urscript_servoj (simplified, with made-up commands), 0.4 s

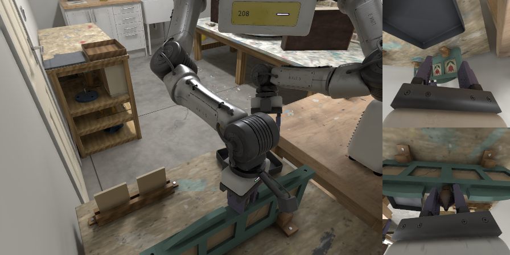R joints 61 3 -65 55 53 -90 168, 617 -7 1003, 0 0 -100, 84 -54 0, 31. L joints 69 11 -126 128 27 -104 124, 295 54 971, 55 14 -82, 5 98 20, 56. Torso joints 510. Base. Camera 970 -24 1443, -79 -21 -58, -24 97 -2
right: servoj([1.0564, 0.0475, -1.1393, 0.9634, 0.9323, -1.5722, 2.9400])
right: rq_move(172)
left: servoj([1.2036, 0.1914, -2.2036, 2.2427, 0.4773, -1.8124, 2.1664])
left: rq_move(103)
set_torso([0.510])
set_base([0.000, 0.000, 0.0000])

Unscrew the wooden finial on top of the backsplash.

right: servoj([1.0698, 0.0568, -1.1765, 0.9728, 0.9574, -1.5551, 2.6322])
right: rq_move(254)
set_base([0.000, 0.000, 0.0003])
